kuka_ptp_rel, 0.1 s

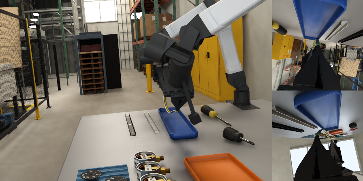R joints -7 13 106 62 39 -90, 388 -234 931, 8 77 -63, -99 12 2, 0. L joints 24 13 107 33 45 -54, 384 49 934, 0 -78 -63, 100 1 -1, 0. Camera 506 848 1121, -1 -99 -15, -100 2 -7

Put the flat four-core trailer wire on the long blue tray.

R: PTP_REL {A1 0.09, A2 -0.23, A3 1.97, A4 -1.96, A5 0.08, A6 0.21}
L: PTP_REL {A1 0.00, A2 -0.08, A3 1.84, A4 -1.47, A5 0.00, A6 -0.16}
